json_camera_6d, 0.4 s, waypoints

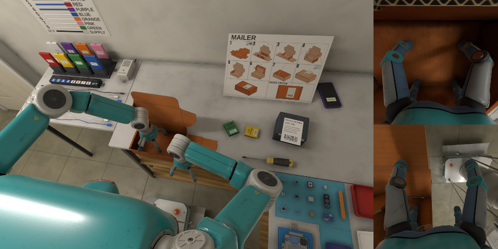R -3 179 892, 10 48 87, -86 49 -17, 126, tips 0 -72 124, 73 0 123, 0 72 123, -71 0 124. L -157 77 988, 13 47 87, -86 50 -14, 110, tips 0 61 123, 62 0 123, 0 -62 123, -62 0 123. Base. Camera 1653, -13 -47 -87
{"right": {"position": [-0.003, 0.179, 0.892], "rotation": [0.505, 0.730, -0.462, -0.857, 0.487, -0.167], "gripper": 0.126, "thumb": [0.000, -0.072, 0.124], "index": [0.073, 0.000, 0.123], "middle": [0.000, 0.072, 0.123], "ring": [-0.071, 0.000, 0.124]}, "left": {"position": [-0.157, 0.077, 0.988], "rotation": [0.500, 0.729, -0.467, -0.856, 0.497, -0.141], "gripper": 0.110, "thumb": [0.000, 0.061, 0.123], "index": [0.062, 0.000, 0.123], "middle": [0.000, -0.062, 0.123], "ring": [-0.062, 0.000, 0.123]}, "base": [0.000, 0.000, 0.000]}

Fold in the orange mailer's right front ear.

{"right": {"position": [-0.033, 0.189, 0.894], "rotation": [0.506, 0.729, -0.461, -0.857, 0.488, -0.168], "gripper": 0.126, "thumb": [0.000, -0.072, 0.124], "index": [0.073, 0.000, 0.122], "middle": [0.000, 0.073, 0.123], "ring": [-0.075, 0.000, 0.123]}, "left": {"position": [-0.159, 0.087, 1.000], "rotation": [0.500, 0.729, -0.468, -0.858, 0.489, -0.156], "gripper": 0.110, "thumb": [0.000, 0.062, 0.123], "index": [0.062, 0.000, 0.124], "middle": [0.000, -0.062, 0.122], "ring": [-0.063, 0.000, 0.124]}, "base": [0.000, 0.000, 0.000]}
